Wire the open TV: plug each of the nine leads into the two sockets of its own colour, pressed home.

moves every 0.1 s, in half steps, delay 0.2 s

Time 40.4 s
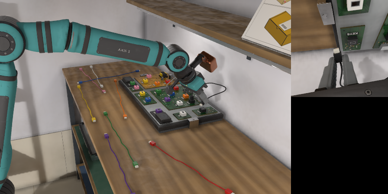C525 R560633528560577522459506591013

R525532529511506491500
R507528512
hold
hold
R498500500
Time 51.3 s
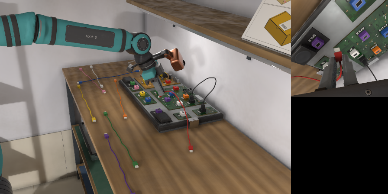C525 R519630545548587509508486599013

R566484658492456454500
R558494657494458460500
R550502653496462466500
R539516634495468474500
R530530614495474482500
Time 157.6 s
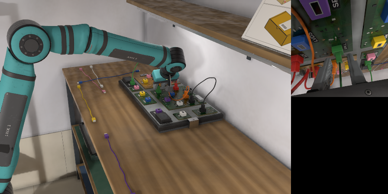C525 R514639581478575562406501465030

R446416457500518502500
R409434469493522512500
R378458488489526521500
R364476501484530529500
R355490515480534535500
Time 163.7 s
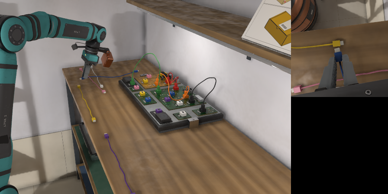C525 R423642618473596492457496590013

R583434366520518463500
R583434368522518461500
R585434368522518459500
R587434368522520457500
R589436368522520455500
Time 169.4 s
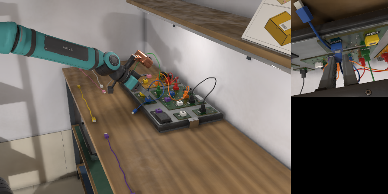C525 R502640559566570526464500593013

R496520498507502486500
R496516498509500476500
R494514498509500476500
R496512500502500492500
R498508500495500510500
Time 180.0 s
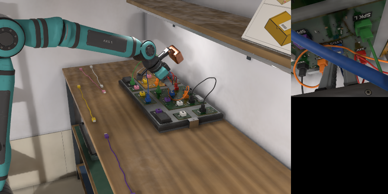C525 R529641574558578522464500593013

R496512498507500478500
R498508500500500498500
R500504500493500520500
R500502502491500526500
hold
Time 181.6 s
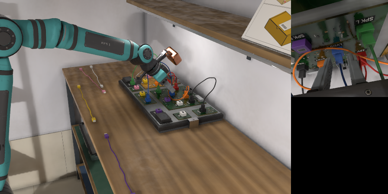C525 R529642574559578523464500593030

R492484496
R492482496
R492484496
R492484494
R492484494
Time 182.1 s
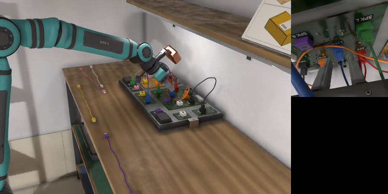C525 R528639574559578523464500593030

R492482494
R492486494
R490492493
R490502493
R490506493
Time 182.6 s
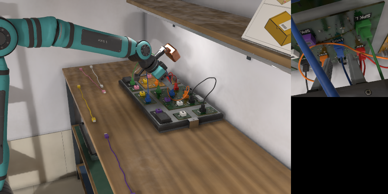C525 R527637573559578523464500593030

R490508493
R490508493
R490510493
R490510493
R490510493
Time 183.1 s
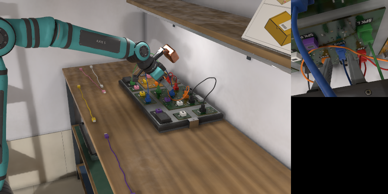C525 R525639572559578523464500593030

R490510493
R490508491
R495504488
R497500486
R499498484
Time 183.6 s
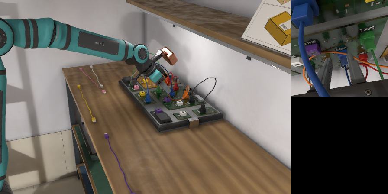C525 R524641570559578523464500593030

R499496484
R501496484
R501496484
R501498482
R501498482498498498500
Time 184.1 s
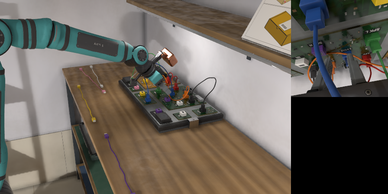C525 R524641567559578523464500593030

R503496482496498498500
R503496484494500498500
R505496484494500498500
R505496484494500496500
R505496482494500496500
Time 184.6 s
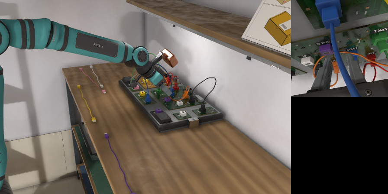C525 R524641564559578521464502593030

R505496482492500496500
R505496482
R505496484492500498500
R505496484494500498500
R505496484492500498500
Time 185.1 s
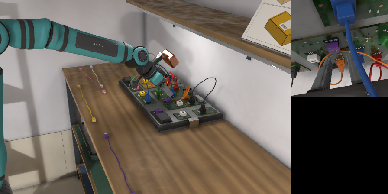C525 R526641561561577518464507593030

R505496482492500498500
R505496482492500496500
R505496482492500496500
R505494482492500496500
R505494482492500498500
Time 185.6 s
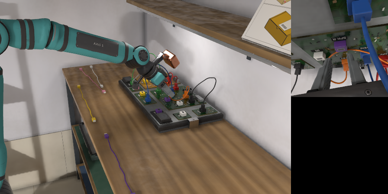C525 R527641558563577514464513592030

R505494482492500498500
R505494484492500498500
R505496484492500496500
R505498484492500496500
R503500484492500496500
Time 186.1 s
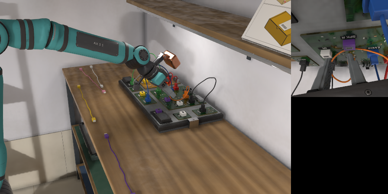C525 R528640555564576510464518592030

R503502484492500498500
R503502484492502498500
R505502482492502498500
R505502484492500496500
R505502484492500496500
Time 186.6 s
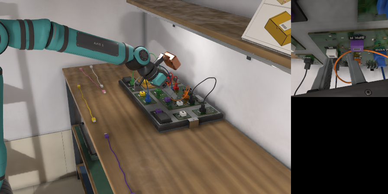C525 R529641552565576506465523591030

R505502484492500496500
R505500482492500496500
R505498482492500498500
R505496482492500498500
R503496484492500498500
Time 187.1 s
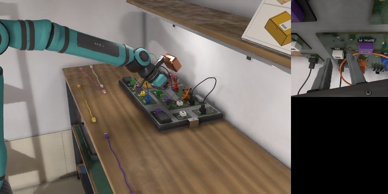C525 R531642548567574502466530589030

R503496484492500496500
R503496482492500496500
R505496482492500496500
R505494482490500495500
R505494482490500497500
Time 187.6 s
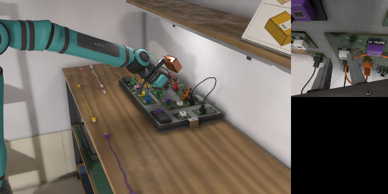C525 R532641545569572498466535587030

R505494482492500498500
R505494484492500498500
R505494484492500496500
R505494484492500496500
R505496482492500496500
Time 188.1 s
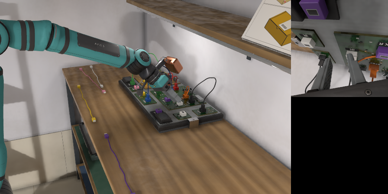C525 R533641542570571494467540585030

R505494482492500496500
R505494482492500496500
R505494484492500498500
R503496484
R503498488
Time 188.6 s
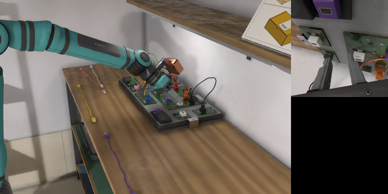C525 R534640539572569490468546583030

hold
hold
hold
R494494496
R479482481502502498500
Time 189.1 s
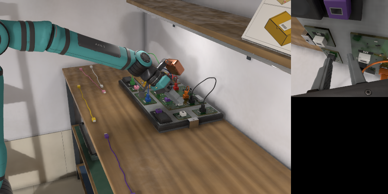C525 R535640537572569489468547582030

R456468462506504496500
R425452442512512497500
R397442433518518497500
R373442443526522499500
R354448464532522502500
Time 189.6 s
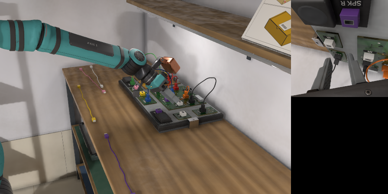C525 R526635530573568489473543586030

R342460500536520504500
R336472536540518508500
R340484568541518512500
R347492590541518518500
R356498607541518522500
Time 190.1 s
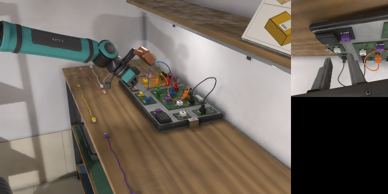C525 R493627532569572497486518597030

R362502617541518526500
R369504625540520530500
R375506632540522534500
R383508640538526538500
R388508644536528540500
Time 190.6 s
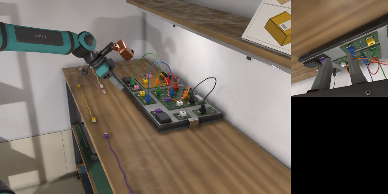C525 R470627553558581508497492600030

R394508649534530542500
R400508649532532542500
R404508651530534544500
R408508653528536545500
R410510656526538545500
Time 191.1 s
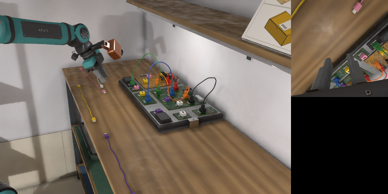C525 R450629581538591518522472593030

R414510658524538545500
R416510660522538545500
R420510660520538545500
R421512662518536545500
R423512664516536543500
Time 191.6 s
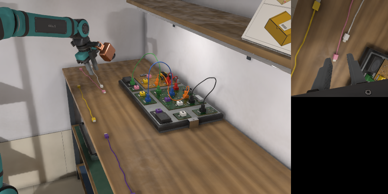C525 R434631611516595526554470579030

R423514664514534543500
R427516666512532541500
R429518667510530539500
R431520667508528536500
R435522663506524532500
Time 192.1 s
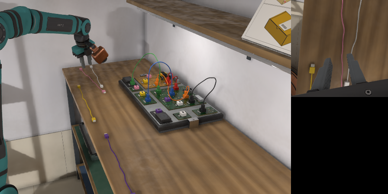C525 R418635646495594533579483559030

R440526655504520530500
R449528640503514524500
R458530620501510520500
R467534592501506514500
R475534567499504510500
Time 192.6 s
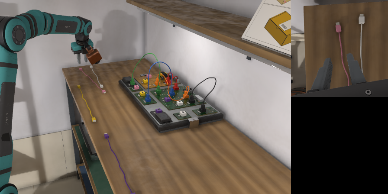C525 R408639672484592536587496550030

R484526537
R491512518500502504500
hold
hold
hold
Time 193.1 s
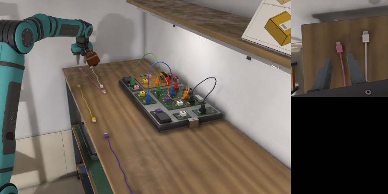C525 R405644681481591536588500548030

R498522506500504500500
R493544514500506500500
R491556518500506500500
R491550518
R493534514
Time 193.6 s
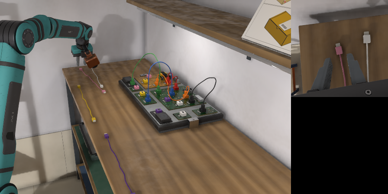C525 R404651683481592536589500546030

R494524508
hold
hold
hold
R500498498500500500470
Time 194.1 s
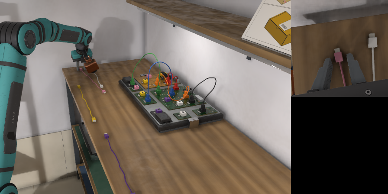C525 R403655685482591536589500545030

hold
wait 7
R502496496
hold
hold
R508472494504498496500
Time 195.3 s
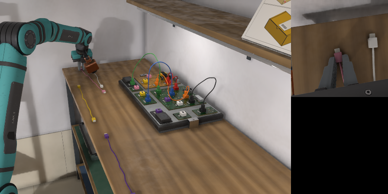C525 R403655685482591536589500545013

R523450487507496490500
R556440471507490476500
R589444453504482462500
R613456440499474450500
R628466433493466442500
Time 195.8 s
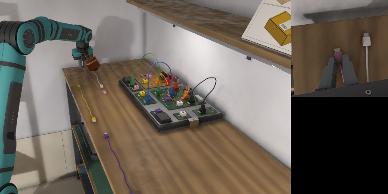C525 R410648682489592538586490549013

R632472431489460439500
R634474429485456437500
R632474431481454437500
R630474431479454437500
R628472433477452439500
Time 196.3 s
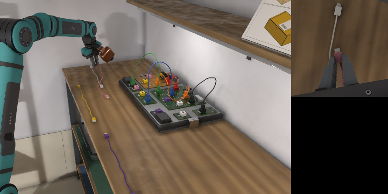C525 R433644670513594533565467569013

R626474432475450439500
R628472433475450441500
R628472433475450441500
R630470433473450443500
R632472433473450445500
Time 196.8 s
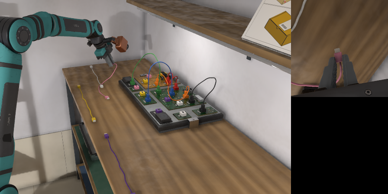C525 R460638656542586527518462591013

R634470431473452447500
R636470429473456449500
R634470427474462453500
R630476431476468459500
R617486436478476469500
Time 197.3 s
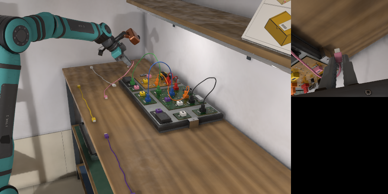C525 R486633643562573529478481596013

R601500443481484477500
R570518460483490485500
R541534474486494491500
R517530487
hold
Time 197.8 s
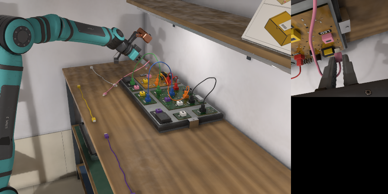C525 R504634633569567528465498593013

R500506496
hold
hold
hold
R500504498500500500507
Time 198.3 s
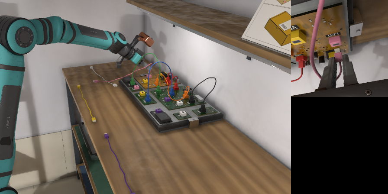C525 R505637632569567527464500593013

R498512498
R500514498
R500512498
R504506498
R506504500500498500507
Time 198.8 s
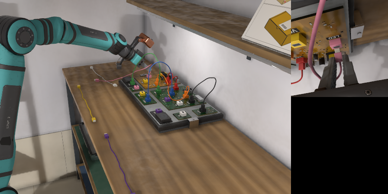C525 R505639632569567527464500593013

hold
R504502500500500500500
R494502496
R486504493
R486504491
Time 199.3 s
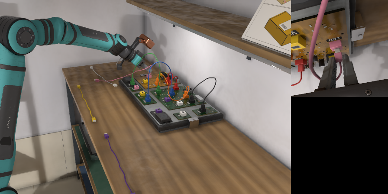C525 R505640632569567527464500593013

hold
hold
R494500496
hold
hold
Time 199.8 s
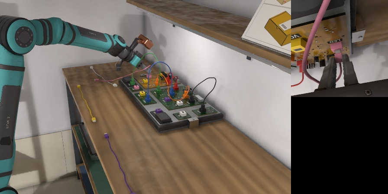C525 R504640632570566527464500593013

hold
hold
hold
hold
R500502498495500510490
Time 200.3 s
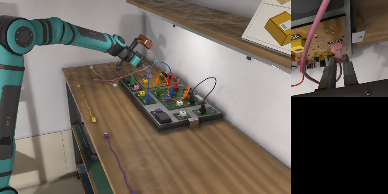C525 R503640632570566527464500593013

R502506500493500516500
R502514500493500518500
R500520500
R500524498502500498500
R498524498507500486500
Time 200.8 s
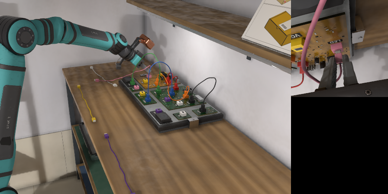C525 R504640632565571525464500593013

R496524496509500478500
R496518498507500478500
R498510498502500494500
R500508498495500512500
R502506500493500518500
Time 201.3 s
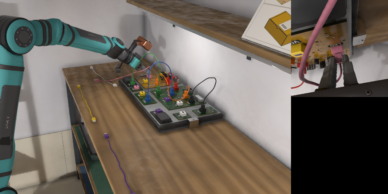C525 R503642632574561529464500593013

hold
hold
R500506498498500504500
hold
hold
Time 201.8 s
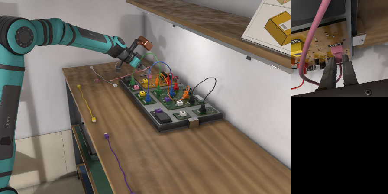C525 R503642632570567527464500593013

hold
R500502498500500502517
R500498498
hold
R496486498
R484470493502498500500
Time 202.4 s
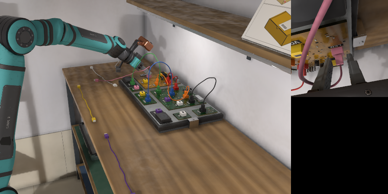C525 R504642632569567527464500593030

R468452492504500502500
R434446493507506510500
R402454499511516523500
R378476506510528539500
R365496511507536552500
